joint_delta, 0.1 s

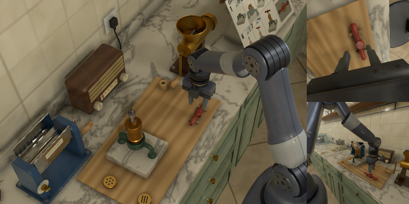R joints 22 37 87 1 55 64, 486 -169 85, 1 1 -100, -100 -5 -1, 44. Torso joints 541. Base. Camera 15 715 1296, 39 -51 -77, -83 -56 -5

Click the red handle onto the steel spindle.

R502517507498476498500 B500500500
